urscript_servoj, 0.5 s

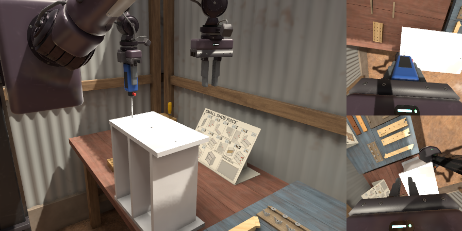R joints 145 48 -130 109 -83 33 -115, 445 -269 572, 0 1 -100, -97 25 0, 20. L joints 139 32 -119 126 -66 31 4, 373 111 524, 2 1 -100, 6 -100 0, 42. Torso joints 932. Base. Camera -59 -820 711, 54 79 -31, 83 -56 1
servoj([2.5282, 0.8369, -2.2746, 1.8954, -1.4557, 0.5813, -2.0144]) # right
rq_move(208) # right
servoj([2.4275, 0.5651, -2.0746, 2.2072, -1.1515, 0.5440, 0.0630]) # left
rq_move(158) # left
set_torso([0.932])
set_base([0.000, 0.000, 0.0000])

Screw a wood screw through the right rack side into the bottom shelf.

servoj([2.5256, 0.8317, -2.2750, 1.8876, -1.4555, 0.5837, -2.0180]) # right
servoj([2.4038, 0.5697, -2.0920, 2.2183, -1.1296, 0.5053, 0.0484]) # left
rq_move(182) # left
set_torso([0.931])
set_base([0.000, 0.000, -0.0004])
